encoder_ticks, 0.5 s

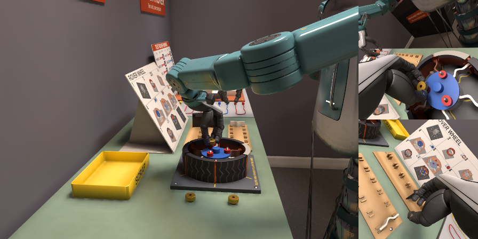R joints -12 47 19 125 57 -72 -5, 381 -374 109, 0 0 -100, 94 34 0, 24, tips 15 27 124, 24 66 125, 6 66 125. L joints 75 18 -86 71 108 -71 -77, 450 25 80, 0 2 -100, 53 85 2, 16, tips 14 -32 124, 25 -63 125, 6 -63 124. Torso joints 340. Base. Camera 421 888 387, 13 -95 -27, -99 -13 -2
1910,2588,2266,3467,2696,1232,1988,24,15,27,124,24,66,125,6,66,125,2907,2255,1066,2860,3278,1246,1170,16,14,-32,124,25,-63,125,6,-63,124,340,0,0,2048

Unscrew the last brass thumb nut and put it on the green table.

1911,2588,2265,3467,2695,1232,1989,24,15,27,124,24,66,125,6,66,125,2901,2412,1001,3190,2836,1548,2066,2,17,-49,118,22,-54,122,6,-56,121,340,0,0,2048
